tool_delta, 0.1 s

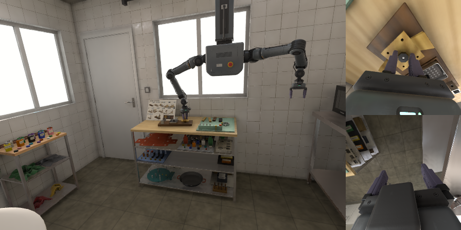R 1123 318 1601, 0 100 0, 95 0 -32, 94. L 109 580 2034, 0 100 0, -89 -1 -46, 32. Base. Camera 655, -2 25 97, 100 7 0

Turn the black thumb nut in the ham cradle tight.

R500500500 L500500500500500481486 B500500500
